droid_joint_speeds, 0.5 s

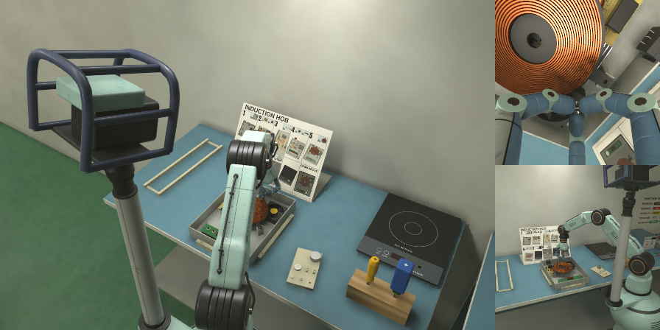R joints -23 48 73 -2 55 24, 564 241 81, -1 -1 -100, 100 0 -1, 6, tips 0 -11 132, 10 5 132, -10 5 132. Torso joints 317. Base. Camera -406 -379 1201, 62 45 -64, 55 -83 -4

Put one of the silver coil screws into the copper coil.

[-0.05, 0.22, -0.36, 0.00, 0.15, 0.05, 0.97, 0.000, 0.000, 0.000, 0.000, 0.000, 0.000, 0.000, 0.000, 0.000, 0.000, 0.000, 0.000, 0.000]
